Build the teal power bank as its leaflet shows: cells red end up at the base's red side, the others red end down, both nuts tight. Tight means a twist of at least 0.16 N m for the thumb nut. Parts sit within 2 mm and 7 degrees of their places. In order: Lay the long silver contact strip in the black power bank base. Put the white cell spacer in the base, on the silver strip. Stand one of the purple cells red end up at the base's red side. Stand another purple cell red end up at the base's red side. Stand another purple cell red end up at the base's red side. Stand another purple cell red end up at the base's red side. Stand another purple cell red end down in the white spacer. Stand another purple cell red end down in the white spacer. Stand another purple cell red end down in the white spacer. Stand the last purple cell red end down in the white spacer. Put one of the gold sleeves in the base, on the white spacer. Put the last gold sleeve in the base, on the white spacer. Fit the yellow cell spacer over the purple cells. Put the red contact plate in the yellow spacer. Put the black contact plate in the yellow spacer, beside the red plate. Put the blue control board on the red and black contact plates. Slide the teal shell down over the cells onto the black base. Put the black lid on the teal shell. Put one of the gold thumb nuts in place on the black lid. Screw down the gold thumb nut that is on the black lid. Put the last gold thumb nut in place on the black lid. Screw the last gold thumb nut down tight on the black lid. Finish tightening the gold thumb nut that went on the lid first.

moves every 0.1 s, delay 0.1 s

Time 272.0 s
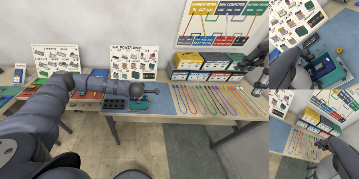C545 R578546305500600500534500594096t515488623i521606624m504606625r487607622l472604602e630532239 L506633356500600501497501400052t514487624i523420625m506419625r490457556l478459551e424572329

Lt500502500i500498500m500498500
Lt500503500i500497500m500497500
Lt500504500i500496500m500496500
Lt500504500i500496500m500496500r500502504l500501503
Lt501503500m500498500r500501504
Lr500502507l501502506
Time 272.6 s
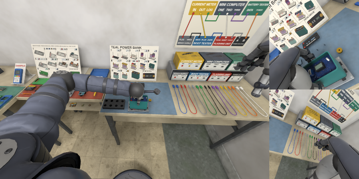C545 R578546305500600500534500594096t515488623i521606624m504606625r487607622l472604602e630532239 L506633356500600501497501400062t514492624i524415625m506415625r490457556l478459551e424572329

Lt501500500r500500504l501501503
Lr500500504
Lr500500502l500500502
Lr500500502
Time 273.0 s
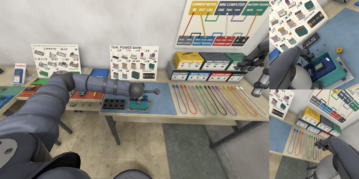C545 R578546305500600500534500594096t515488623i521606624m504606625r487607622l472604602e630532239 L506633356500600501497501400064t515493624i524414625m506414625r490459563l478461556e424572329

L500498500r500500502
L500490500l501500502
L500479500t500501500i500499500m500499500r500501501e498488502
L500464502r500501501e497480503
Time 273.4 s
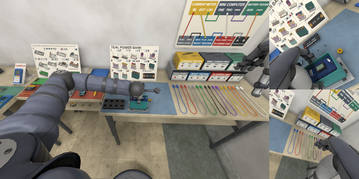C545 R578546305500600500534500594096t515488623i521606624m504606625r487607622l472604602e630532238 L506631356500600501497501400064t515493624i524414625m506414625r490459565l479461559e424571329

L500455505e497477503
L500460515e497481502
L499473526e501485502
L499492538
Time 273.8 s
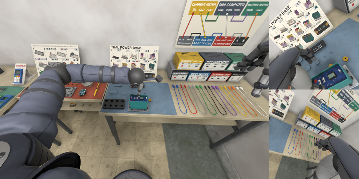C545 R578546305500600500534500594096t515488623i521606624m504606625r487607622l472604602e630532239 L506614361500600501497501400065t515493624i524413625m506413625r490460566l479461559e423563331

L500510546
L500523548
L500529546
L499533544e515512502
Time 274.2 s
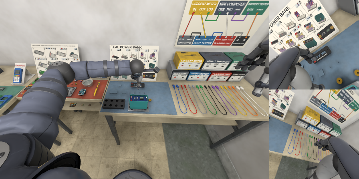C545 R578545305500600500534500594096t515488623i521606624m504606625r487607622l472604602e630531239 L505620382500600500497500400065t515493624i524413625m506413625r490460566l479461559e428564331

L500535543501501500500
L500536543
L500536542
L500533540
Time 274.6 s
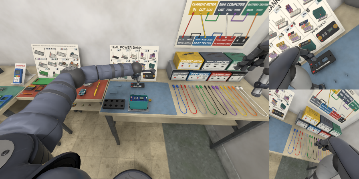C545 R578546305500600500534500594096t515488623i521606624m504606625r487607622l472604602e630532239 L505633398500600500496500400066t515493624i524413625m506413625r490460566l479461559e434569332

L500530535
L500523525
L500515515
L500508507
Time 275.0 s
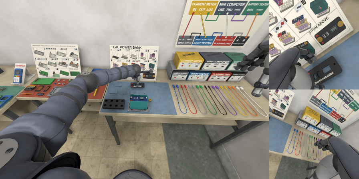C545 R578546305500600500534500594096t515488623i521606624m504606625r487607622l472604602e630532238 L505645412500600500496500400066t515493624i524413625m506413625r490460566l479461559e448576332

L500503502500500500500
L500500500
hold
hold
hold
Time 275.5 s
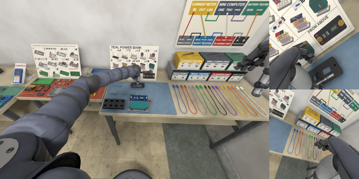C545 R578546305500600500534500594096t515488623i521606624m504606625r487607622l472604602e630532239 L505645412500600500496500400066t515493624i524413625m506413625r490460566l479461559e449577332

L500504500
L500509499
L500512499
L500512500
L500511500
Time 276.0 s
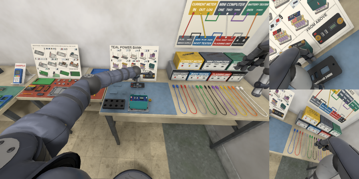C545 R578546305500600500534500594096t515488623i521606624m504606625r487607622l472604602e630532239 L505648412500600500496500400066t515493624i524413625m506413625r490460566l479461559e450578331

L500508500
hold
hold
L500500499t500496500i500504500m500504500
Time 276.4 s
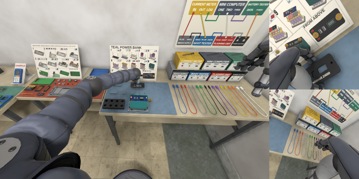C545 R578546305500600500534500594096t515488623i521606624m504606625r487607622l472604602e630532239 L505652412500600500496500400066t515493624i524413625m506413625r490460566l479461559e452580331

Lt500495500i500505500m500505500
Lm500505500
Lt500495500i500505500m500505500
Lt500496500i500505500m500505500
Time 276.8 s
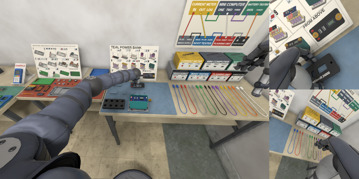C545 R578546305500600500534500594096t515488623i521606624m504606625r487607622l472604602e630532239 L505652412500600500496500400057t515490624i524417625m506417625r490460566l479461559e451580331

Lt501500500i500501500m500501500
Lt500495500i500501500m500501500r500500499
Lt501490499i500503500m500503499r500500497l500500498
Lt500487499i500504500m500505499
Lt500489499i499505500r500500497l501500497
Lt500488499i499507499m500507499r500500497
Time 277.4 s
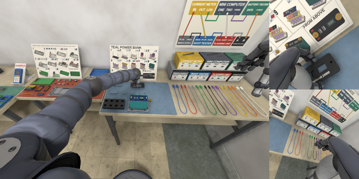C545 R578546305500600500534500594096t515488623i521606624m504606625r487607622l472604602e630532239 L505652412500600500496500400053t515487624i524419626m506419625r490460563l479461557e451580331

Ll501499498
Lr500500497l500500498
L500498500l500500498
L500490500r500499497l500500498e497492503
L500480499e492486504
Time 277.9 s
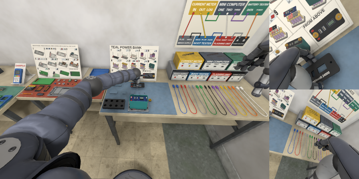C545 R578546305500600500534500594096t515488623i521606624m504606625r487607622l472604602e630532239 L505651412500600500496500400053t515487624i523420625m506420625r490460559l479460554e451579331

L500466495r500499497l500499498
L500456489
L500455479
L499461468r500499499l500499499
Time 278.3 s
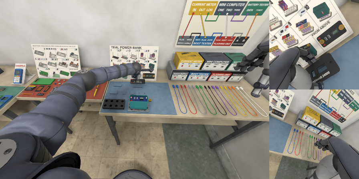C545 R578546305500600500534500594096t515488623i521606624m504606625r487607622l472604602e630532238 L505637409500600500496500400053t515487624i523420625m506420625r490459557l478459552e445573332

L500470458e469483499
L500478452e473487498
L500487449r499499499e478493497
L500492447e480496496
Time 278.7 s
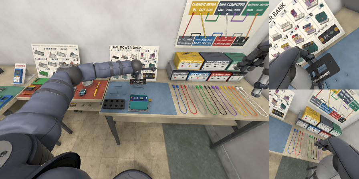C545 R578546305500600500534500594096t515488623i521606624m504606625r487607622l472604602e630532239 L505625391500600501496501400053t515487624i523420625m506420625r490458556l478458551e432566332

L501495447e484499496
L501496447e489500497
L501497450e493500498
L500498456e495502498
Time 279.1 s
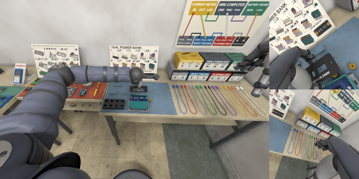C545 R578546305500600500534500594096t515488623i521606624m504606625r487607622l472604602e630532239 L506623369500600501496501400053t515487624i523420625m506420625r489457556l478458551e425565331

L500499468e498502499
L500501480e500501500
L500501491
hold
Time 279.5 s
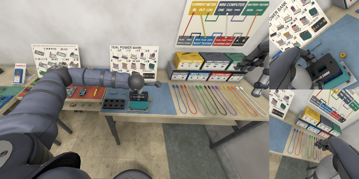C545 R578546305500600500534500594096t515488623i521606624m504606625r487607622l472604602e630532239 L506622357500600500496500400053t515487624i523420625m506420625r489457556l478458551e424566330

hold
hold
hold
L500504499500500501500
L500507499
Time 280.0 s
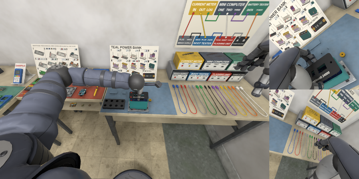C545 R578546305500600500534500594096t515488623i521606624m504606625r487607622l472604602e630532239 L506622357500600500496500400053t515487624i523420625m506420625r489457556l478458551e424566330

L500507499500501501500
L500506500
L500505500
L500504499
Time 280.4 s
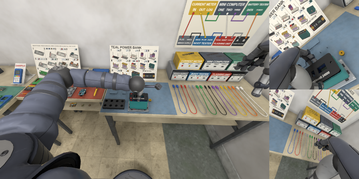C545 R578546305500600500534500594096t515488623i521606624m504606625r487607622l472604602e630532239 L506625357498600500495500400053t515487624i523420625m506420625r489457556l478458551e424567330

hold
hold
hold
L500503500
L500506500
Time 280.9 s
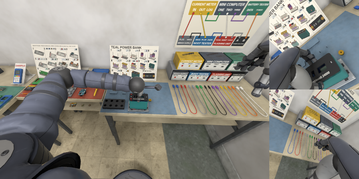C545 R578546305500600500534500594096t515488623i521606624m504606625r487607622l472604602e630532239 L506626356499600500495500400053t515487624i523420625m506420625r489457556l478458551e424568330

L500507500
L500505500
hold
hold
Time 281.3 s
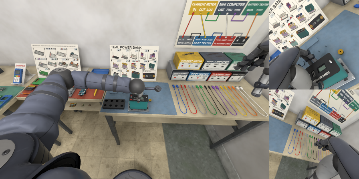C545 R578546305500600500534500594096t515488623i521606624m504606625r487607622l472604602e630532239 L506629356499600500495500400053t515487624i523420625m506420625r489457556l478458551e425569330

hold
L500500500t500494500i500503500m500503500
Lt500501500i500501500m500501500
Lt500501500i500498500m500498500
Lt500502500i500497500m500497500
Lt500503500i500496500m500496500
Lt500504500i500496500m500496500
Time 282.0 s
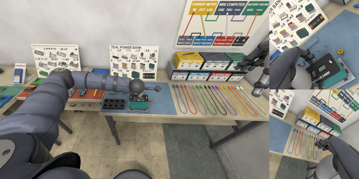C545 R578546305500600500534500594096t515488623i521606624m504606625r487607622l472604602e630532239 L506629357498600500495500400057t515490625i523418625m506418626r489457556l478458551e425569330

Lt500503500r500501502l500501502
Lt500501500r500501503l501502503
Lr500502507l501502505
hold
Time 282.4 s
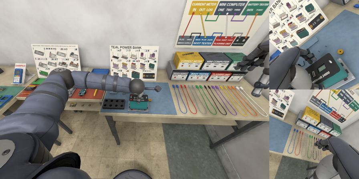C545 R578546305500600500534500594096t515488623i521606624m504606625r487607622l472604602e630532239 L506629356499600500495500400064t515493625i524414625m506414626r490459558l478460553e425569330

hold
R500498500 L500498500r500500502l500500502
R500493500e500493500 L500493500r500500502e501491500
R500486500e500485500 L500486500l500500502e501483500
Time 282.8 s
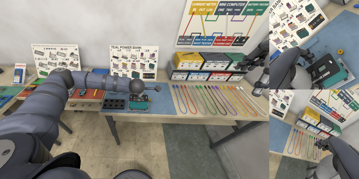C545 R578546305500600500534500594096t515488623i521606624m504606625r487607622l472604602e630532239 L506628356498600500495500400064t515493625i524414625m506414626r490460564l478461557e425569330

R499479499e500479500 L500479499r500500502e501478500
R499474499e499476500 L500475499l501500502e500477500
R500474499e499477500 L500474500e500478500
R500478500e500479500 L499477500e500479500
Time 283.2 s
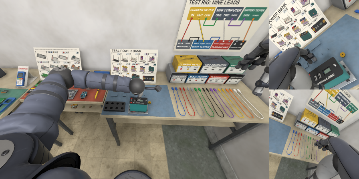C545 R578544305500600500534500594096t515488623i521606624m504606625r487607622l472604602e629532239 L506627357499600500495500400064t515493625i524414625m506414626r490460565l479461559e425569330

R500479500e500479501 L499479500e500479500
R500478500e500478501 L500478500e500478500
R500478500e500478500 L500477500e501478500
R500479500e500478500 L500479499e501479500
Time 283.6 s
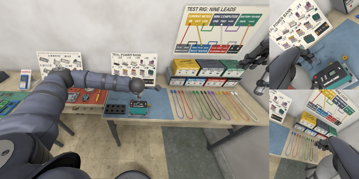C545 R578544305500600500534500594096t515488623i521606624m504606625r487607622l472604602e629532239 L506627356499600500495500400064t515493625i524414625m506414626r490460566l479461560e424569330

R500478500e500478500 L500479500e501478500
R500479500e500478499 L500480500e501478500
R500484500e501481499 L500483500e501481500
R500491499e501488499 L500490500e501488500
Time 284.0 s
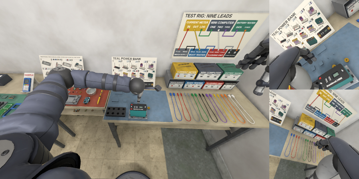C545 R578545305500600500534500594096t515488623i521606624m504606625r487607622l472604602e629532239 L506628356498600500495500400064t515493625i524414625m506414626r490460566l479461560e425569330

L500497500
R500500500
hold
hold
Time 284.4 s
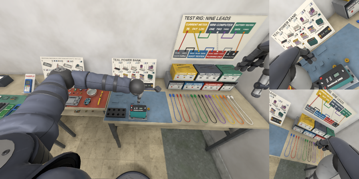C545 R578546305500600500534500594096t515488623i521606624m504606625r487607622l472604602e630532238 L506629356498600500495500400064t515493625i524414625m506414626r490460566l479461560e425569330

hold
L500495501500503500500
L501492503500508500500
L501492506500513500500
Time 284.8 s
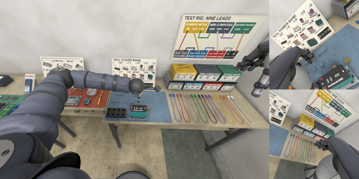C545 R578546305500600500534500594096t515488623i521606624m504606625r487607622l472604602e630532239 L506628357498600500492500400064t515493625i524414625m506414626r490460566l479461560e424568330

L501495508500516500500
L501498508500518500500
L501500507500518499500
L501500507500518499500
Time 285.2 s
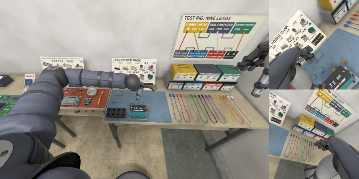C545 R578546305500600500534500594096t515488623i521606624m504606625r487607622l472604602e630532238 L506626360498600500468500405064t515493625i523414625m506414626r490460566l479461560e420566329

L501500507500518500500e490493497
L502501506500518500500
L502502506499518499500t500496500i500504500m500504500
L501503506499519499500t500489500i500512500m500512500
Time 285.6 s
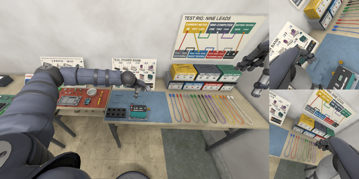C545 R578546305500600500534500594096t515488623i521606624m504606625r487607622l472604602e630532239 L507627363499600500441499419062t515492625i523415625m506415626r490460566l479461560e415564327

L501503507500519500500t500489500i500512500m500512500
L501504506500518500500t500489500i500510500m500507500
L501504506500518499500t500497500m500505500
L501505506500518499500t500497500
